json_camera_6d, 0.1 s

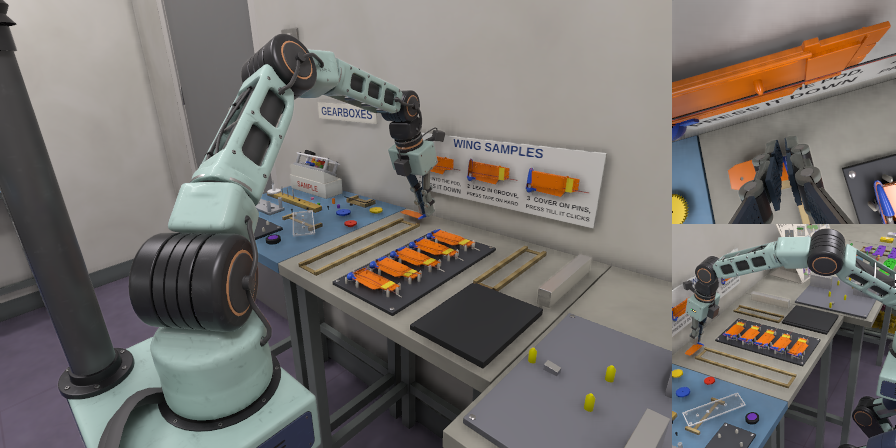R 231 -43 1083, 32 77 55, 64 25 -73, 7. Base. Camera 423, -7 -92 -38
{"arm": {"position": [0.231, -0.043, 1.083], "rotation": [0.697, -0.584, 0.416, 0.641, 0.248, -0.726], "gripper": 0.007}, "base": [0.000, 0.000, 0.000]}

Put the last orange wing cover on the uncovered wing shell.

{"arm": {"position": [0.215, -0.045, 1.067], "rotation": [0.625, -0.605, 0.494, 0.724, 0.213, -0.656], "gripper": 0.008}, "base": [0.000, 0.000, 0.000]}
